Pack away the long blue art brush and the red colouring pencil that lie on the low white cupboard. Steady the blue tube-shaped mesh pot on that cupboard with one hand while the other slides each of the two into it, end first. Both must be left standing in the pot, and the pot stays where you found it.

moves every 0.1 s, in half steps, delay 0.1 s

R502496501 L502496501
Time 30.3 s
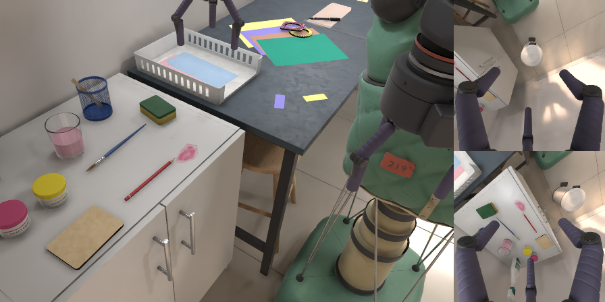C542 R492577417500600500583500444102e557473457 L550575327500600500583500444102e629483351

R492504508499502502500
R475518521495504503500
R453538539488506509500 L504498501
R432554555479510514500
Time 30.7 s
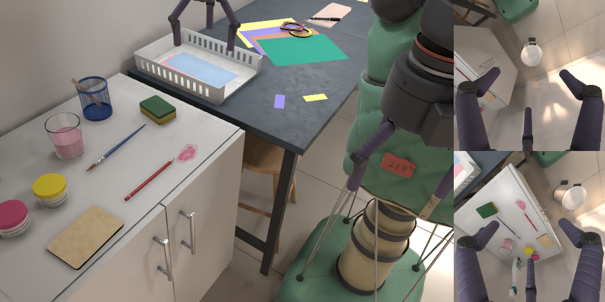C542 R488581419498600497582500443102e555474456 L550575328500600500583500444102e629483351

R418562565474514517500
R411566571470516518500
R410568574470518520500
R410568574470518520500
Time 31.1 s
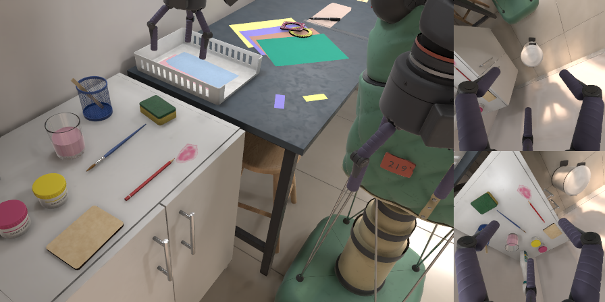C542 R473592431488597481577497436102e547478457 L550576328500600500583500444102e629483351

R408568576472520518500
R408566576471518516500
R408568574471518516500 L502496499
R408568574471518514500
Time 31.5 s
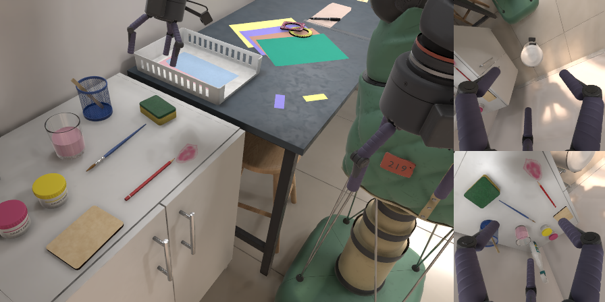C542 R457604443477591466570492429102e534488462 L550576328500600500583500444102e629483351

R408568574470520512500
R408568574472520510500
R407566572472520510500
R409566572471520508500
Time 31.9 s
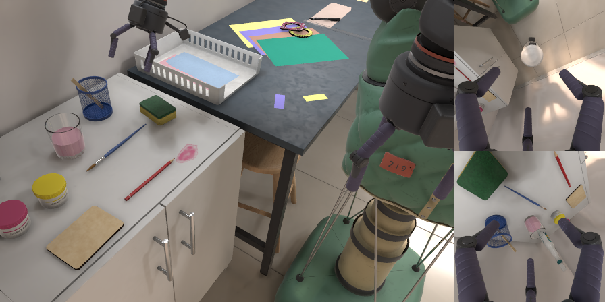C542 R441617456468583455562483424102e521504470 L550575327500600500583500444102e629483351

R409566572470520506500
R409566572472522503500
R418560565473520501500
R432550555477518500500
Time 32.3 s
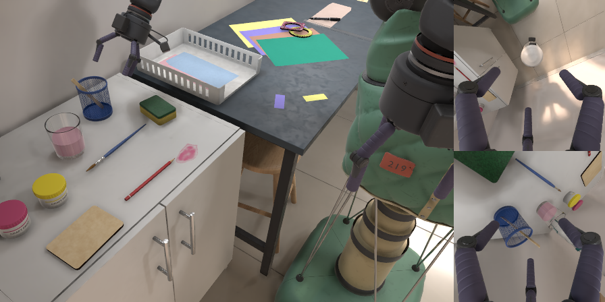C542 R425629468461574446553470421102e511525478 L550575327500600500583500444102e629483351

R454532537484512500500
R476514519
R493502506
hold
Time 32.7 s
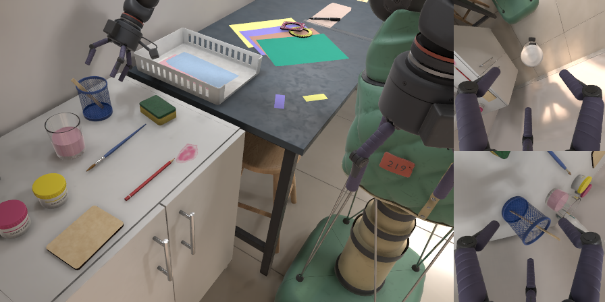C542 R419633473458570443549464421102e508536481 L550575327500600500583500444102e629483350

hold
hold
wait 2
R504492499
hold
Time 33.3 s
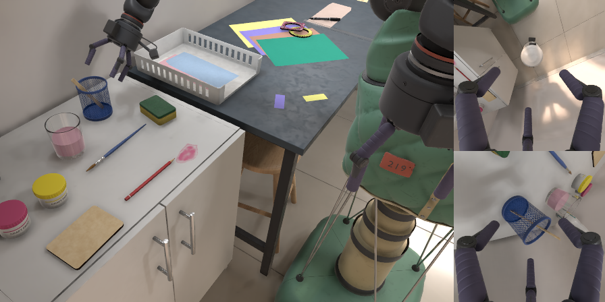C542 R419633473458570443549465420102e508536481 L550575327500600500583500444102e629483350

hold
hold
hold
R498514499
R495534497
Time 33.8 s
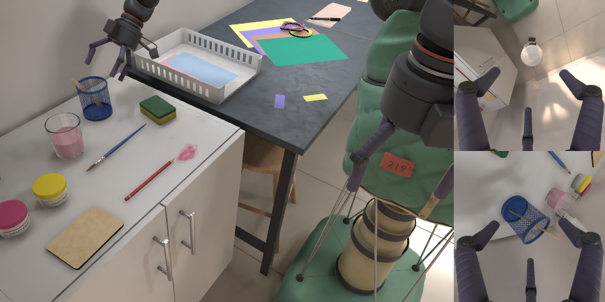C542 R419633473458570443549465420102e508536481 L550575327500600500583500444102e629483350

R489554490
R484556486
R480546478
R479530475
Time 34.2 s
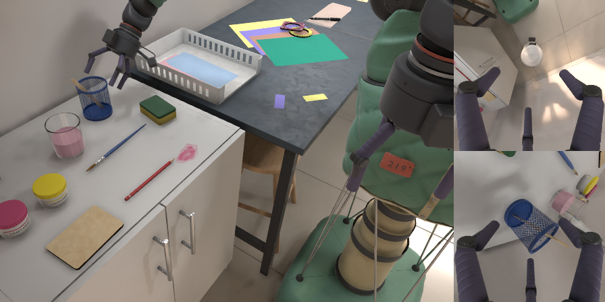C542 R416642471458570443549464421102e505545480 L550575327500600500583500444102e629483351

R480516472
R483504475
R489500482
R496496493
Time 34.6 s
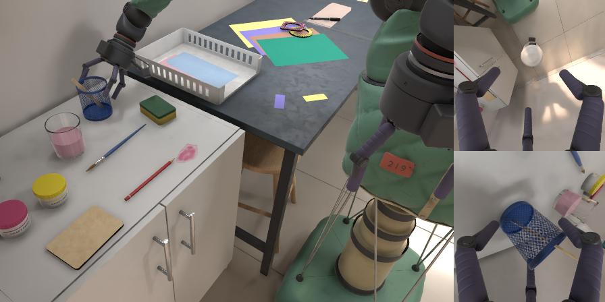C542 R413646467458570443549464421102e503549478 L550575327500600500583500444102e629483351

hold
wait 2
R502496501500500500486
hold
hold
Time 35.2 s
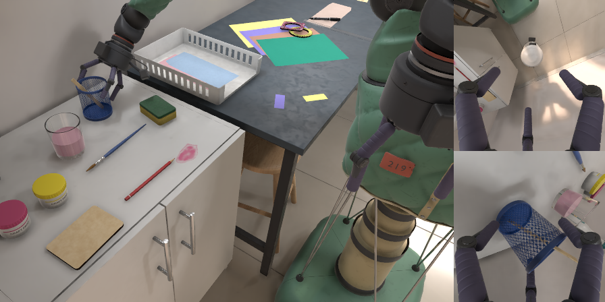C542 R412646466458570443549465420102e503549478 L550575327500600500583500444102e629483351

hold
hold
R504496499
hold
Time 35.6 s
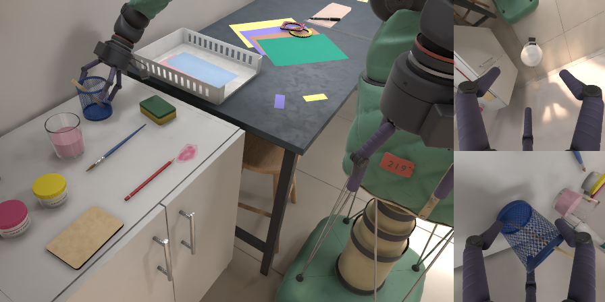C542 R412646466458570443549465420093e503549478 L550575327500600500583500444102e629483351

R504496499500500500494
hold
hold
hold
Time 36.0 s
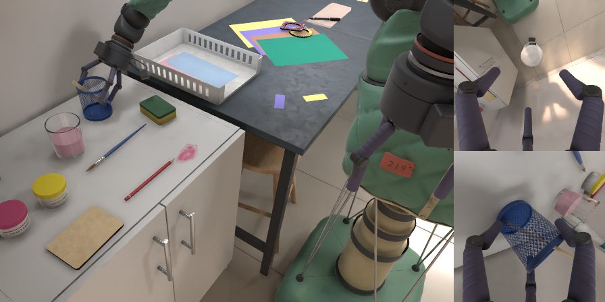C542 R412646466458570443549465420093e503549478 L550575327500600500583500444102e629483350

hold
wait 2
R517480495 L487508522504500509500
R534462487 L468518544509500518500
R562446477 L447532572516500529500
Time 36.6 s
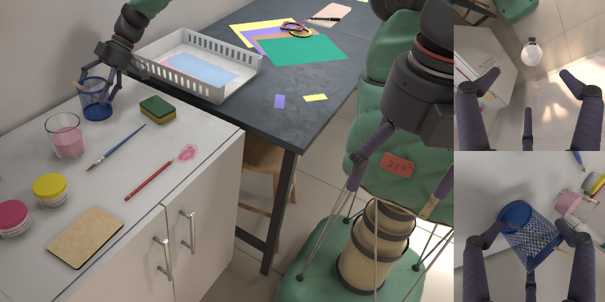C542 R414644465458571443549464420093e504545478 L547577330496600502583504444102e629483351

R590442466 L432540588518500537500
R611446458 L421544600521500542500
R621452456 L418548603522500544500
R625458457 L416546605524500545500
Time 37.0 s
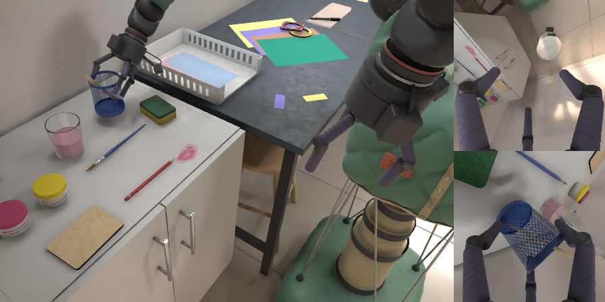C542 R428636460457571443549465420093e511526476 L536584344478597512580525445102e626484353

R627466458 L418546604524500545500
R623474463 L425544600524498543500
R618482469e542446493 L433542592521498540500
R607492476e532460498 L441540588520498536500e470550520
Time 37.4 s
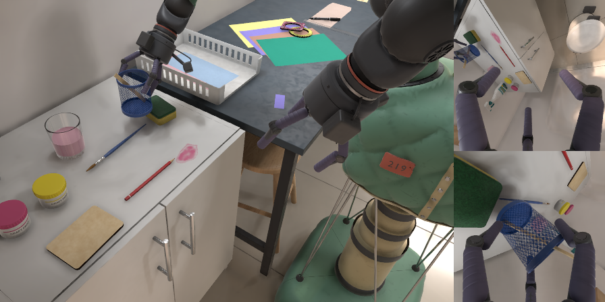C542 R449631453458571443549465420093e521513474 L522592361455586525571551451102e620489355

R598504480 L448538586517498535500e481564530
R589512485 L453538587519498532500
R580524491 L457544596518496530500
R574538499 L460550608518496528500
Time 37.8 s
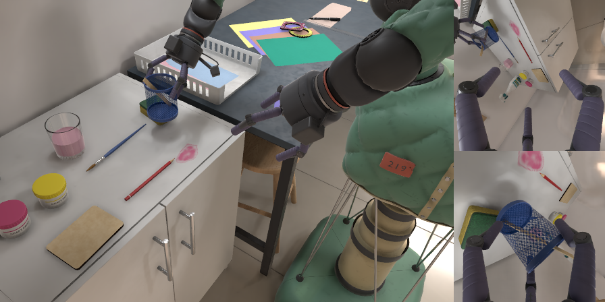C542 R465632450458571443549465420093e525509474 L513599376440573533560568458102e617500360

R557550504 L465556617515496525500
R538554504 L471558624513496519500
R519548503 L475560625512496513500
R509540502 L477560624510496508500
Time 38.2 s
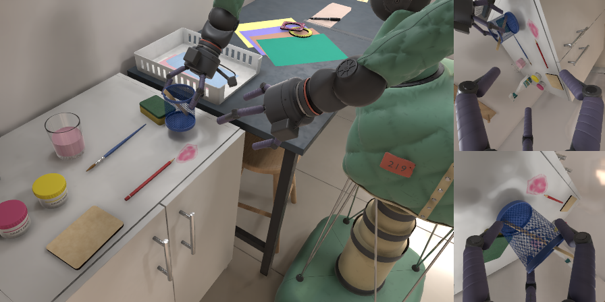C542 R474641450458571443549464420093e524515476 L507609396430561537551579466102e615516372

R504524499 L477562624507496504500e468572573
L473560625507498502500e457564571
L471560624505498503500e451562573
R502496501 L465558619504498501500e460574575
